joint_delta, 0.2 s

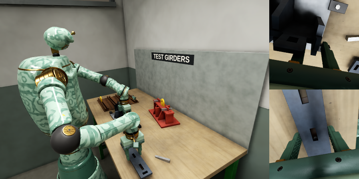R joints 24 64 -42 107 -147 95 85, 366 -382 878, 0 1 -100, -99 -16 0, 58. L joints 66 -4 -85 75 96 -109 122, 402 -88 925, 0 0 -100, 15 -99 0, 32. Torso joints 411. Base. Camera 238 -953 1440, 26 91 -32, 95 -30 -8

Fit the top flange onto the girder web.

R504502500505500506501490 L527504505523539474528508 B500500500
